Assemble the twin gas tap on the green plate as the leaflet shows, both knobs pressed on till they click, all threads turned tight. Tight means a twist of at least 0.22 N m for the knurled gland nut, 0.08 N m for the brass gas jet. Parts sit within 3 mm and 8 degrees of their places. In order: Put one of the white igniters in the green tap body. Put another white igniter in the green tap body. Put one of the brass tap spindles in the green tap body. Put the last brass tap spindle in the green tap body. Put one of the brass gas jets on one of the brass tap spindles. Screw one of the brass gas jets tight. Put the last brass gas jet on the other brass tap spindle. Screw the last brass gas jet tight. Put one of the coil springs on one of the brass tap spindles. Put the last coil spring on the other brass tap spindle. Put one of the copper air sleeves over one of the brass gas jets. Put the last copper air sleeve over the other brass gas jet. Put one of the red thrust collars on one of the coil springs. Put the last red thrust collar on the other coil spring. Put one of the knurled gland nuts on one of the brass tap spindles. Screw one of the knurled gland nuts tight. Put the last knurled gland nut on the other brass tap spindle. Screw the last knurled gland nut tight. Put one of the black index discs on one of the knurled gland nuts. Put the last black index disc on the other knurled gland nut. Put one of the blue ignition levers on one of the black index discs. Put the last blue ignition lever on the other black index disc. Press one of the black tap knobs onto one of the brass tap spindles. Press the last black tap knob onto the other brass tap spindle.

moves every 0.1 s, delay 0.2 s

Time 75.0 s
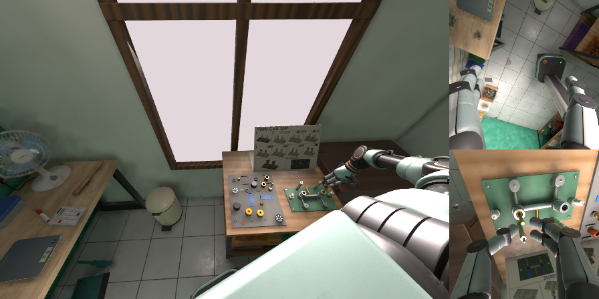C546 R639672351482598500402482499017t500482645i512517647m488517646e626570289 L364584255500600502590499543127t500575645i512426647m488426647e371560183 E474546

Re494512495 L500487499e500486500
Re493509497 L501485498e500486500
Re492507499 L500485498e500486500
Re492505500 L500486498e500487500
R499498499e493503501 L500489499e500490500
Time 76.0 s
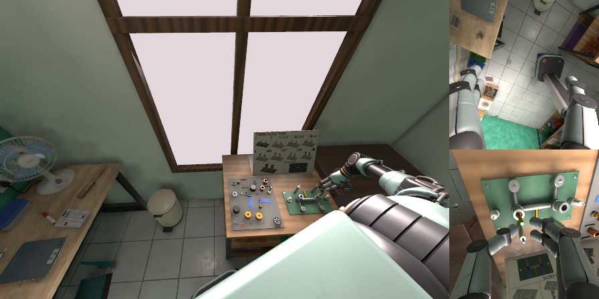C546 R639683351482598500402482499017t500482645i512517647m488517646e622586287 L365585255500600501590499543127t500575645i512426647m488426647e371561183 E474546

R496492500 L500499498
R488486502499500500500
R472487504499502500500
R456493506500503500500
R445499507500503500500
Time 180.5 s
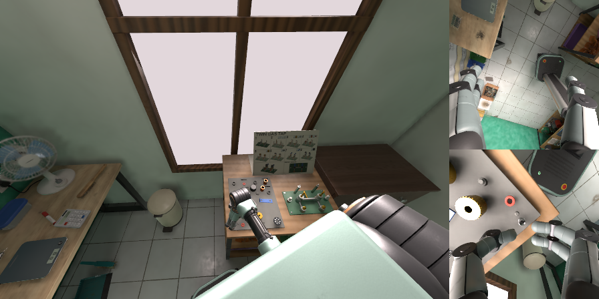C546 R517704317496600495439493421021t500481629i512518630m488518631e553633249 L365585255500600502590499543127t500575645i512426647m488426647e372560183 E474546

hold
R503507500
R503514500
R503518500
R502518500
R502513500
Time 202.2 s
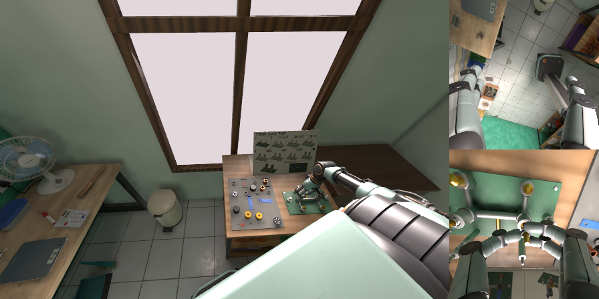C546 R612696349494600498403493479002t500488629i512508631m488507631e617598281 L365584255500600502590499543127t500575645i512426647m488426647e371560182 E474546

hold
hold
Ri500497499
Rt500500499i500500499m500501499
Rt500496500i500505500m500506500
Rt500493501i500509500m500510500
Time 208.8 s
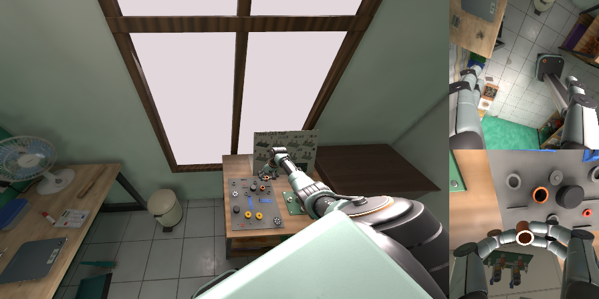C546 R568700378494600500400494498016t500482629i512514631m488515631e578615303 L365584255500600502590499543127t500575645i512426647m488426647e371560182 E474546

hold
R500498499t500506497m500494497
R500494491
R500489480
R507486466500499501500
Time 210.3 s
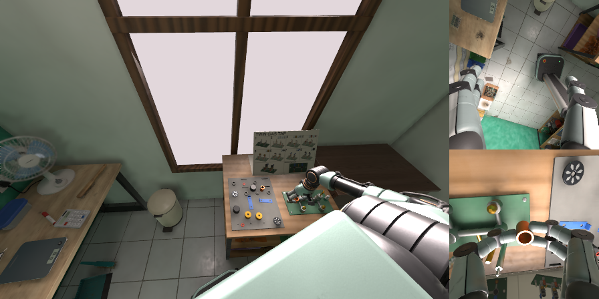C546 R604693338492600499400492494015t500482629i512514631m488515631e625586278 L364584255500600502590499543127t500575645i512426647m488426647e371560183 E474546

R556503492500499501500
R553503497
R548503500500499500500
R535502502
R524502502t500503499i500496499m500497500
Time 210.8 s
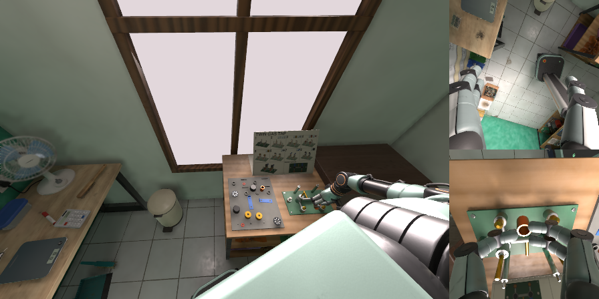C546 R631694334491600499401491493009t500485628i512511630m488512629e627580279 L364585255500600502590499543127t500575645i512426647m488426647e371561183 E474546

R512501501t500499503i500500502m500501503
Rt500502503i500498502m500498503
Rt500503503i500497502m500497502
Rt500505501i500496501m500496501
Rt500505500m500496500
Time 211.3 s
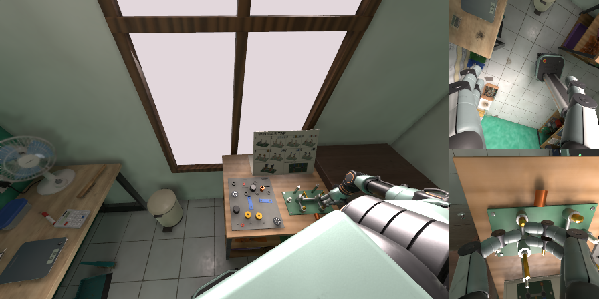C546 R640695335491600499401491493003t500488629i512508630m488509631e625586279 L364585255500600502590499543127t500575645i512426647m488426647e371561183 E474546

Rt500500499i500500499m500499500
R498500496504502499500t500497500i500503500m500503500
R492502490509504498500t500489501i500511501m500511501
R488504485511505497500t500483501i500519501m500518500
R487506484511506497500t500483501i500519500m500518500
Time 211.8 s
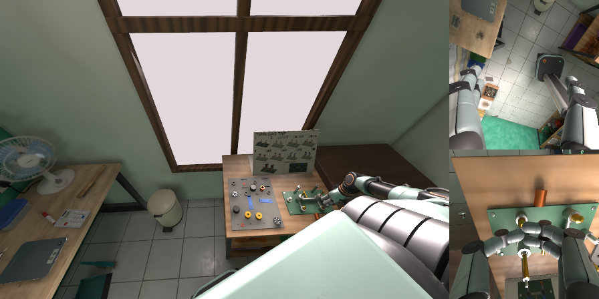C546 R639696334492600503400492494000t500490629i512506630m488507631e626584278 L364585255500600501590499543127t500575645i512426647m488426647e371560182 E474546

R488508486511506497500m500513499
R488509486511506497500
R488510487510505498500
R489510489508504498500
R492507492505503499500t500501499
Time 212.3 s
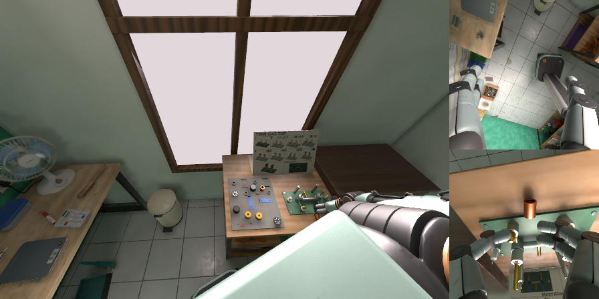C546 R632701327500597525400499504037t500472630i512526631m488526631e630576271 L364585255500600501590499543127t500575645i512426647m488426647e371561183 E474546

Rt500501499
R500500499501501500500
hold
hold
hold
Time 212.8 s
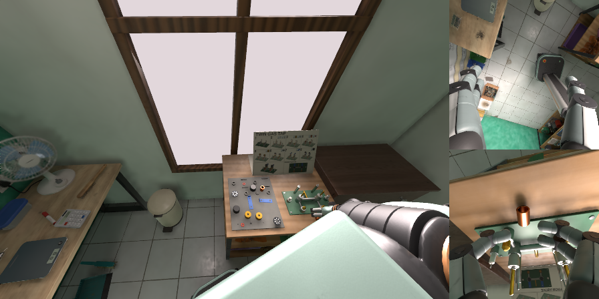C546 R630703325502595530400500508037t500472629i512527631m488527630e630578268 L364585255500600502590499543127t500575645i512426647m488426647e371561183 E474546

R501500499
R501504499
R501510499
R500514499500500499500
R500515499
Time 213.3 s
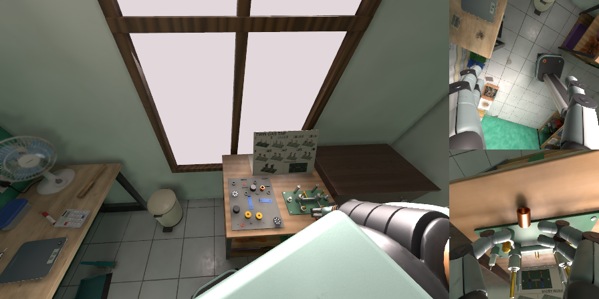C546 R630704325502595530400500508037t500472629i512527631m488527630e630580267 L364585255500600502590499543127t500575645i512426647m488426647e371561183 E474546

R501516499
R501515500499499500500
R500511500
R499506499500500500500
R500503499
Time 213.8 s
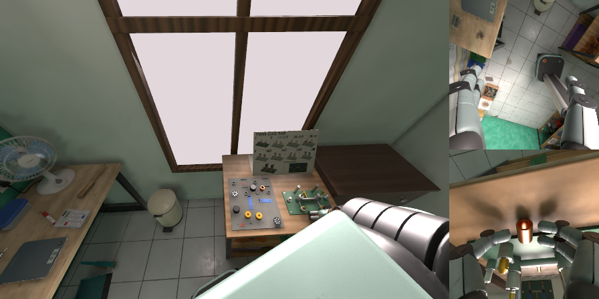C546 R630713326502596529400500507037t500472629i512527631m488527630e625592262 L364585255500600502590499543127t500575645i512426647m488426647e371561183 E474546

hold
hold
Rt500504500i500496500m500496500
Rt500505500i500495500m500495500
hold
Rt500503500i500496500m500495500
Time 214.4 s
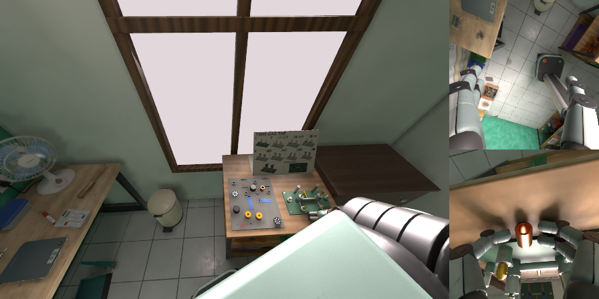C546 R630714325502596529400500507036t500473629i512526630m488526630e623594261 L364585255500600502590499543127t500575645i512426647m488426647e371561183 E474546

Rt500502500i500496501m500495500
Rt500502500i500496501m500495500
Rt500503500i500496501m500495500
Rt500503500i500495500m500495500
Rt500501500i500495500m500498500
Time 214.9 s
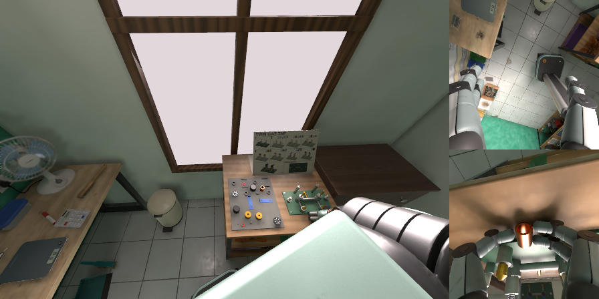C546 R630714325502596529400500507023t500478630i512519630m488518630e623594261 L364585255500600502590499543127t500575645i512426647m488426647e371561183 E474546

Rt500501499i500499500
Rt500505497i500497498m500496498
Rt500509495i500495497m500494496
Rt500509495i500493497m500492496
R500497499t500510496i500492497m500491497
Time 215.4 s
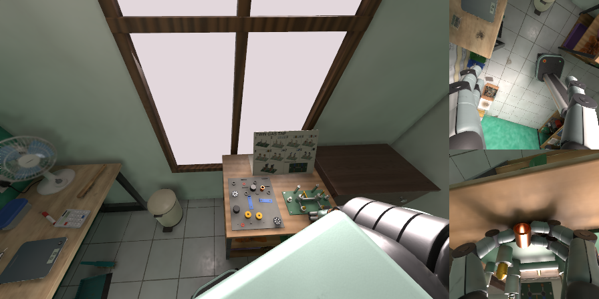C546 R630714325502596529400500507019t500480629i512517630m488516631e623594261 L364585255500600502590499543127t500575645i512426647m488426647e371561183 E474546

R500493499t500509496m500492497
R501488500
R501484500m500492496
R500481499
R500481499
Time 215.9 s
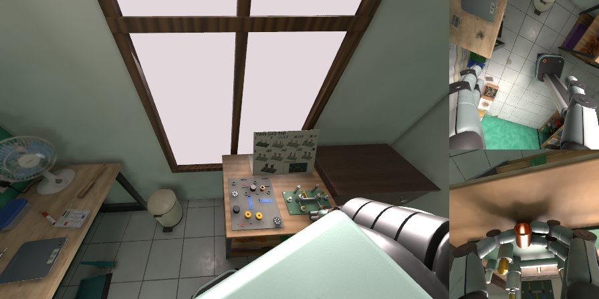C546 R630711325502596529400500507018t500481629i512516630m488516631e625591262 L364585255500600502590499543127t500575645i512426647m488426647e371561183 E474546

R500485499
R499489500
hold
R500497499
hold
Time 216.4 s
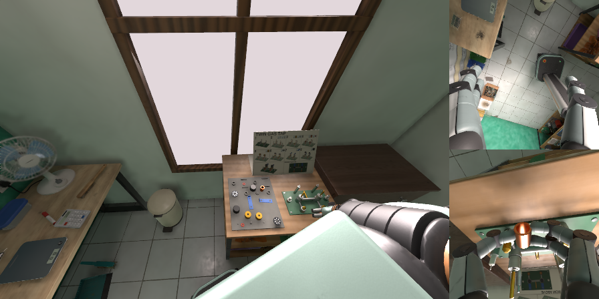C546 R630703325502596529400500507018t500481629i512516630m488516631e630579268 L364585255500600502590499543127t500575645i512426647m488426647e371561183 E474546

hold
R501496500496493500500
R503492501492486500500
R504491503489481499500
R503492503486477499500
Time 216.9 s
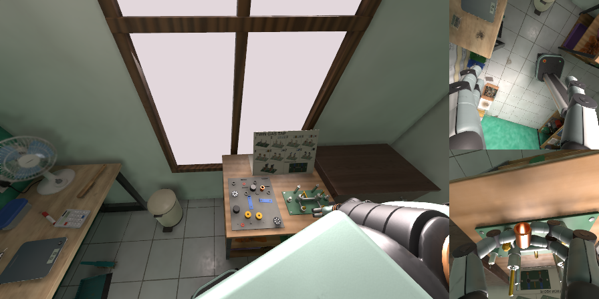C546 R631702325501597525400501500018t500481629i512516630m488516631e630576271 L364584255500600502590499543127t500575645i512426647m488426647e371561183 E474546

R503493503485475498500
R504493503484473495500
R504494503484471493500
R504495503485471491500
R504495503486471489500
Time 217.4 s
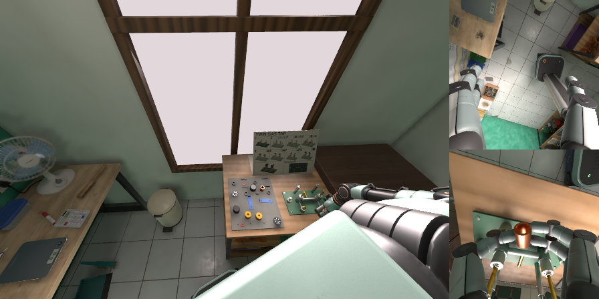C546 R632698326500600501408500460018t500481629i512516630m488516631e629578276 L364584255500600501590499543127t500575645i512426647m488426647e371560183 E474546

R504495504486471488500
R504495503488472487500
R504496503490471485500
R504497503492471484500
R503497503494471484500
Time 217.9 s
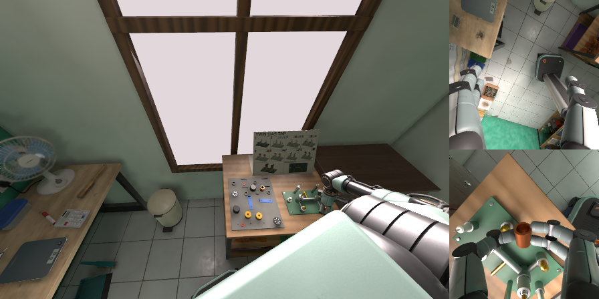C546 R635696328525595481443498418018t500481629i512516630m488516631e622592277 L364585255500600501590499543127t500575645i512426647m488426647e371560183 E474546

R504496503495471483500
R504497503497472482500
R504498503499472482500t500508496i500492496m500491495
R504498503501472483500
R504498502503472483500
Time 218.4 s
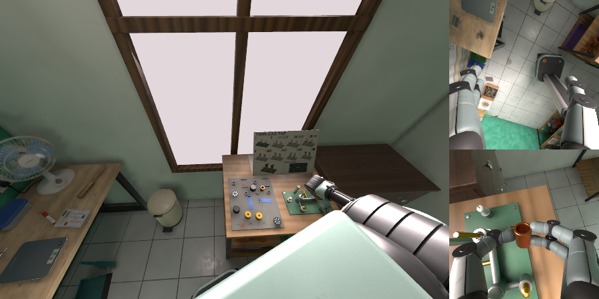C546 R638694331563577497499498400018t500481629i512516630m488516631e616604268 L365584255500600501590499543127t500575645i512426647m488426647e371560183 E474546

R504498502505471483500
R504499503507472484500
R504500503509472485500
R504501502509473486500
R504501501509475488500
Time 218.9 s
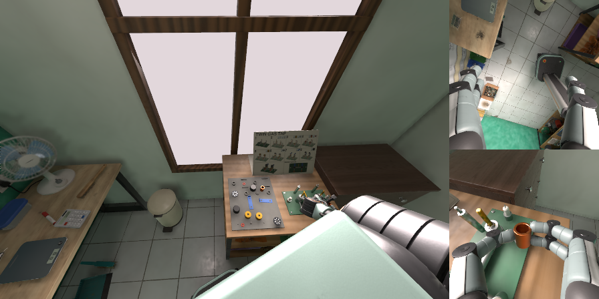C546 R641693335575553540549497413018t500481629i512516630m488515630e613608253 L364585255500600502590499543127t500575645i512426647m488426647e371561183 E474546

R503503501509479491500
R502504501507485494500
R501504500504490496500t500506498i500495497m500494497
hold
R501500500
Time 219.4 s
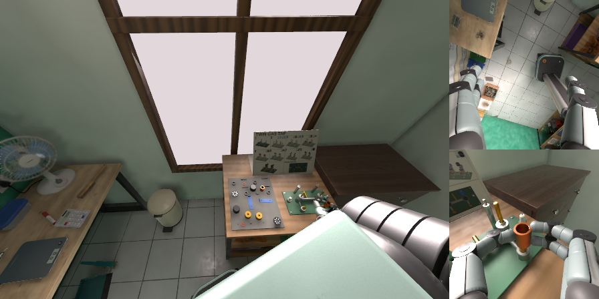C546 R641694336561533572577497436018t500481629i512516630m488515630e609611247 L364585255500600502590499543127t500575645i512426647m488426647e371561183 E474546

Ri500495498
R501499500
hold
hold
R500502500501500501500
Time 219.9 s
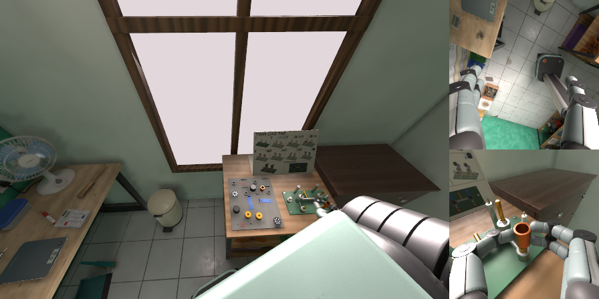C546 R642694336559532574579497438018t500480630i512516630m488515630e609611247 L364585255500600502590499543127t500575645i512426647m488426647e371561183 E474546

R500504501502500501500
R501505501
R501506500
R500507499
R500507499
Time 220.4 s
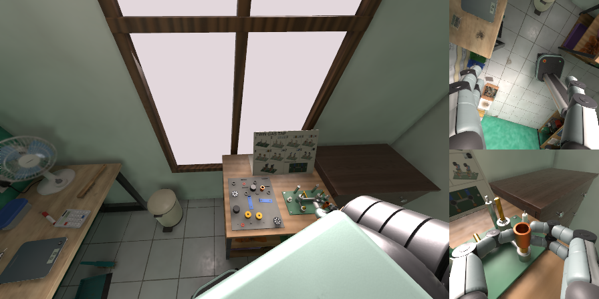C546 R642696337559531574579498438018t500480630i512516630m488515630e607613248 L364585255500600502590499543127t500575645i512426647m488426647e371561183 E474546

R500507499
R500507499
R501507499
R500505500
hold
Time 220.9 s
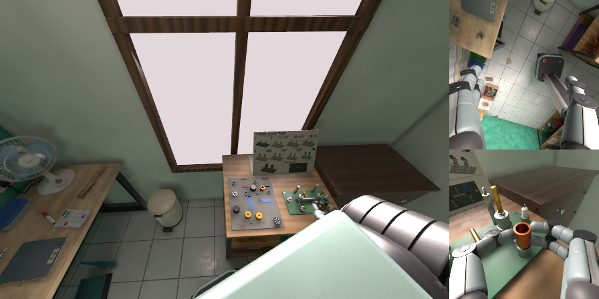C546 R642700337559531574579498438018t500480630i512516630m488515630e604616250 L364585255500600502590499543127t500575645i512426647m488426647e371561183 E474546

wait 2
Rt500503499i500497499m500497499
Rt500501500i500499500m500499500
Rt500498500i500501500m500501500
Rt500497500i500503500m500503500
Rt500496500i500504500m500504500
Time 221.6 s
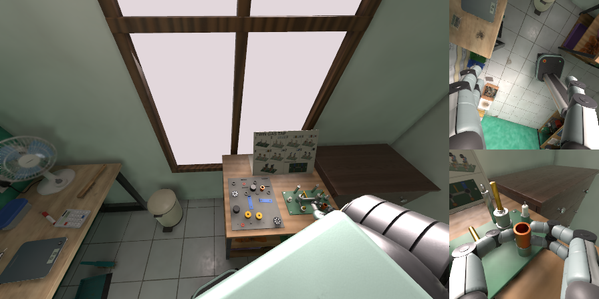C546 R641701337559531574579498438020t500479630i512516630m488516631e603617250 L364585255500600502590499543127t500575645i512426647m488426647e371561183 E474546

Rt500494501i500507500m500508500
Rt500497499
R501500499
Rm500502500
hold
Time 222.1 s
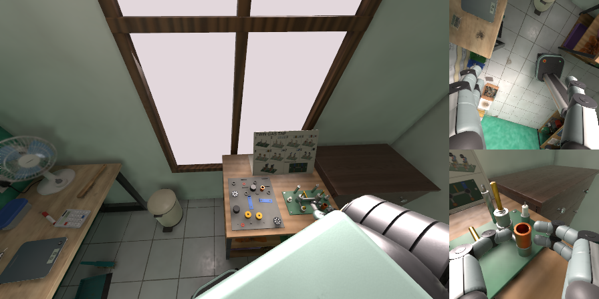C546 R641701337559531574579498438033t500474630i512523630m488523631e603617250 L364585255500600502590499543127t500575645i512426647m488426647e371561183 E474546

R501493500
R501482500
R497470501500502500500t500501500
R491462503501506500500
R478462508500515502500
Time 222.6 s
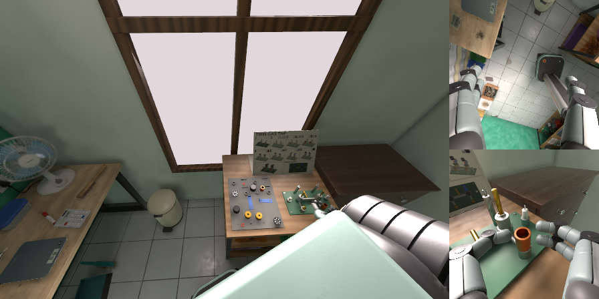C546 R642698337559531574579498438033t500474629i512524630m488524631e606614249 L365585255500600502590499543127t500575645i512426647m488426647e371561183 E474546

R462468515497525504500
R451478521493532508500
R446487523490535514500
R444495524490535519500
R446500523492533523500
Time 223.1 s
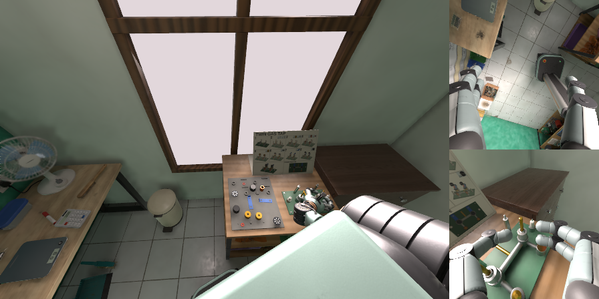C546 R624680344580542542547499412033t500475629i512524630m488525631e602618259 L364584255500600502590499543127t500575645i512426647m488426647e371561183 E474546

R447503522495532526500
R448505521497532527500
R449508520500530529500
R450512520503528530500
R452516518506524529500
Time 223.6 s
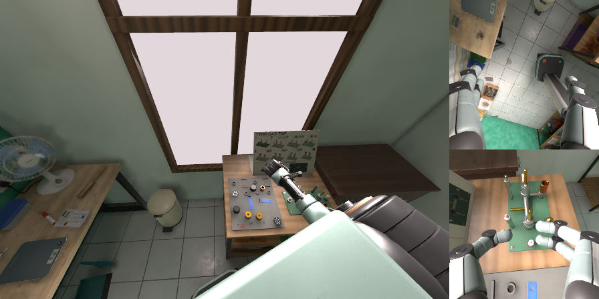C546 R594683354561579490489496401033t500475629i512524630m488525631e582622288 L365584255500600502590499543127t500575645i512426647m488426647e371560182 E474546

R453521517509521529500
R457525515510515527500
R464529513510508523500
R474529509508503516500
R487524504505501509500
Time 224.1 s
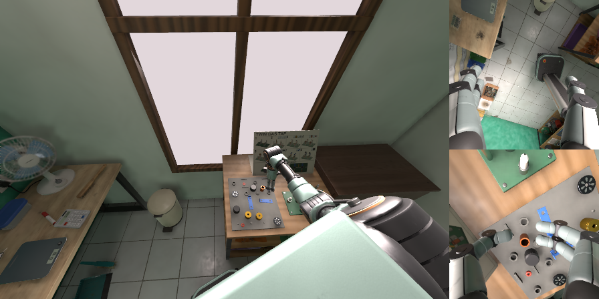C546 R567694364509599487456493411033t500475629i512524630m488525631e579620295 L365584255500600502590499543127t500575645i512426647m488426647e371560182 E474546

R495517501
hold
R500501499
hold
hold
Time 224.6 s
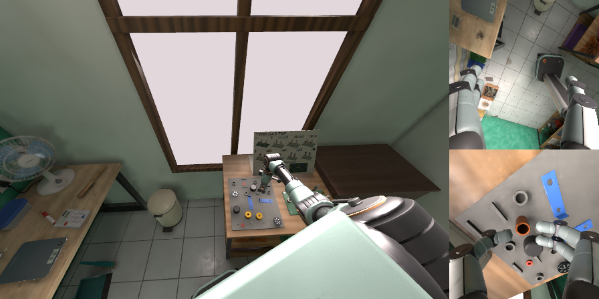C546 R561704366497600493455493411033t500475629i512524630m488525631e577621295 L365585255500600502590499543127t500575645i512426647m488426647e371560182 E474546

R501508500501500501500
R502515500
R501513500
R501507500
R501503499
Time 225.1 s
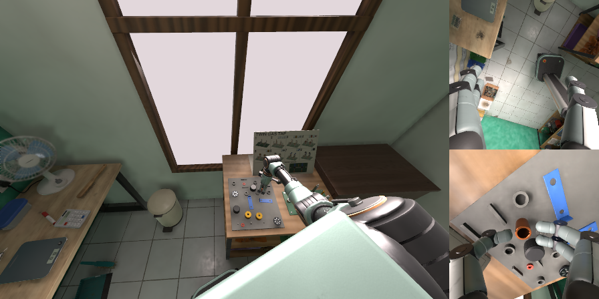C546 R561707366496600494455493411033t500475629i512524630m488525631e575621296 L365584255500600502590499543127t500575645i512426647m488426647e371560182 E474546

hold
hold
Rt500504500i500496500m500496500
Rt500505500i500495500m500495500
Ri500495500m500495500
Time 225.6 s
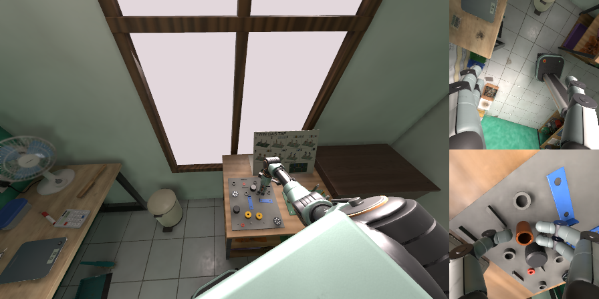C546 R562709366496600494455493411031t500475629i512524630m488524631e574621296 L365584255500600502590499543127t500575645i512426647m488426647e371560182 E474546

Rt500503500i500495500m500495500
Ri500495500m500495500
Rt500502500i500495500m500495500
Rt500503500i500495500m500495500
Rt500501500i500495500m500495500
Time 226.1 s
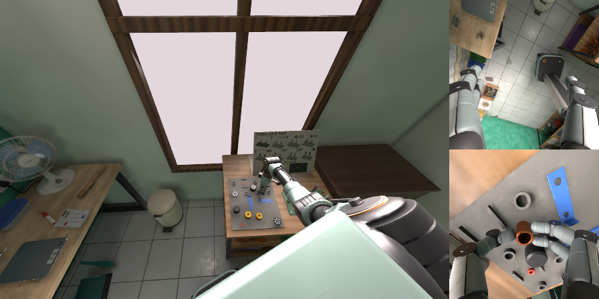C546 R562709366497600494455493411019t500480629i512516630m488516631e574621296 L365584255500600502590499543127t500575645i512426647m488426647e371560182 E474546

Rt500499500i500499500m500499500
Rt500502499i500499499m500498499
Rt500505497i500497498m500497498
Rt500507496i500496497m500496497
Rt500506497
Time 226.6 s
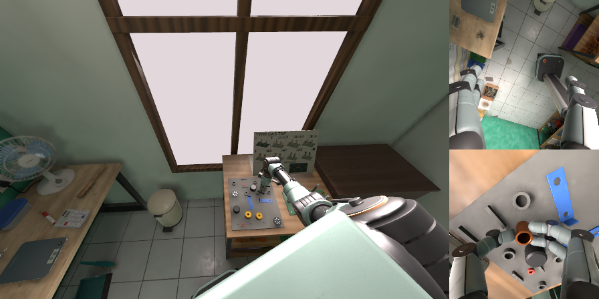C546 R562709366497600494455493411016t500481629i512514631m488514631e574621296 L365585255500600502590499543127t500575645i512426647m488426647e371560182 E474546

R500497499t500507498i500494498m500494498
R500494499
R501489499
R501486499t500506497m500493497
R501483499
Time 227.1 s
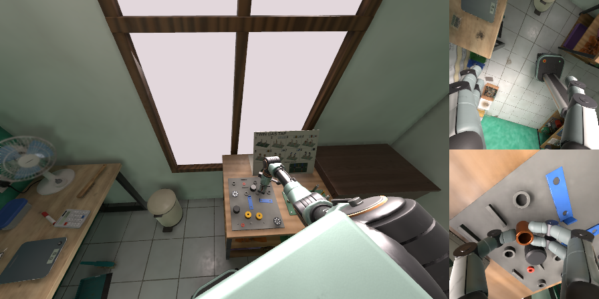C546 R561707366497600494455493411015t500482629i512514631m488514631e576621295 L365584255500600502590499543127t500575645i512426647m488426647e371560182 E474546

R501483500
R501486500
R501490499
hold
hold
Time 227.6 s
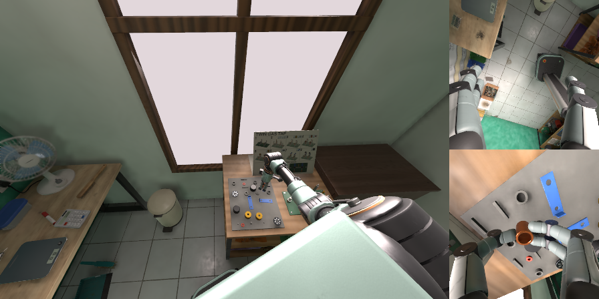C546 R562700366497600494455493411015t500482629i512514631m488514631e579621294 L365584255500600502590499543127t500575645i512426647m488426647e371560182 E474546

hold
R510498492500504500500
R522497483500509500500
R534496471500517501500
R542493462500525501500
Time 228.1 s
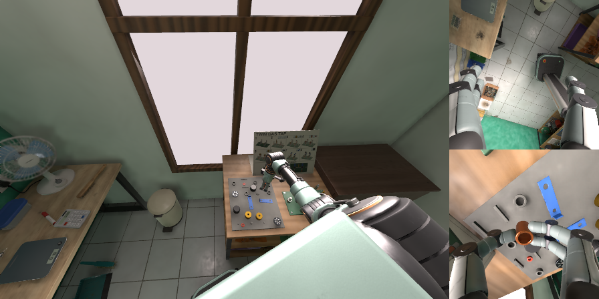C546 R566699362497600494450493414015t500482629i512514631m488514631e585620290 L365585255500600501590499543127t500575645i512426647m488426647e372560182 E474546

R546491457500531501500
R546491458500534501500
R547492462500534501500
R547494467500534501500
R547496475499530502500
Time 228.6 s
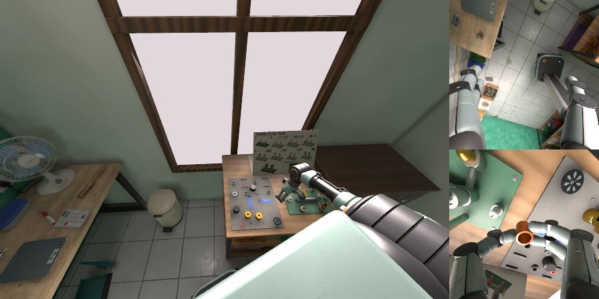C546 R587696344493600498414493449015t500482629i512514631m488514631e610607277 L365584255500600502590499543127t500575645i512426647m488426647e371560183 E474546

R546499483499525501500
R538501491500518500500
R528501496500511500500
R515500499
R505500499500501500500
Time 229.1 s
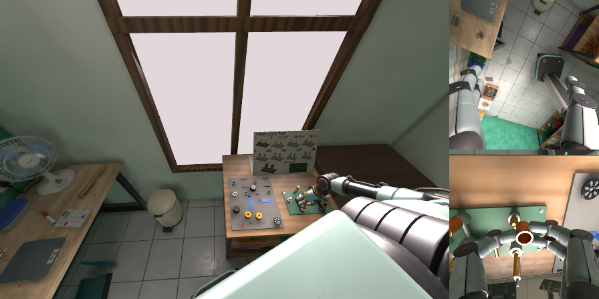C546 R611695334492600501400492495015t500482629i512514631m488514631e627582277 L364585255500600502590499543127t500575645i512426647m488426647e371560183 E474546

hold
hold
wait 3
R499499499
hold
hold
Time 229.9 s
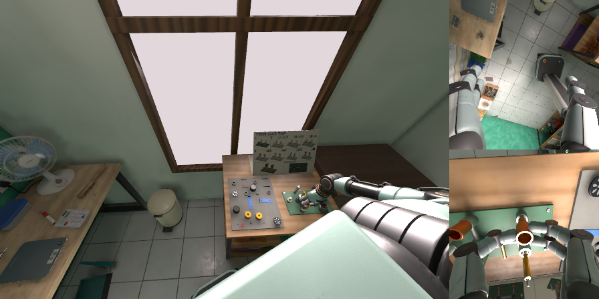C546 R612695334492600501400492496015t500482629i512514631m488514631e627582277 L364584255500600502590499543127t500575645i512426647m488426647e371560183 E474546

hold
R501503499
R501507499500500501500
R501507499
R500505499
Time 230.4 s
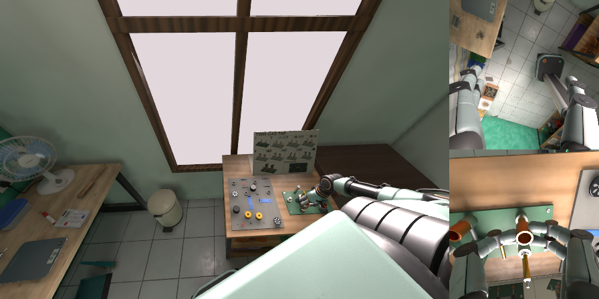C546 R612697334491600501400491496015t500482629i512514631m488514631e626585276 L364585255500600502590499543127t500575645i512426647m488426647e371560183 E474546

R500505499
R500506499
hold
hold
hold
